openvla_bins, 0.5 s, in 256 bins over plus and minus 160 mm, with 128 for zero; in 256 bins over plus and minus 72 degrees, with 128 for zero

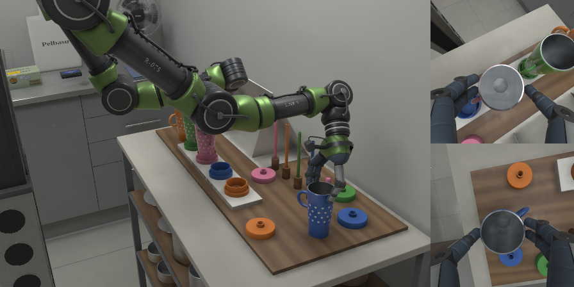R 274 117 1240, -21 91 34, -32 -40 86, 72, tips 0 -44 145, 12 45 146, -12 45 147. L -28 -68 1618, -44 77 47, 20 -42 88, 77, tips 0 46 145, 12 -47 147, -12 -48 147. Base. Camera 1698, -4 -90 -43

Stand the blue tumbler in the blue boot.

128 129 129 128 128 128 103 128 136 127 128 123 128 128 122 128 128 128 128 128 128 128 175 128 127 128 128 129 128 128 130 128 128 128 128
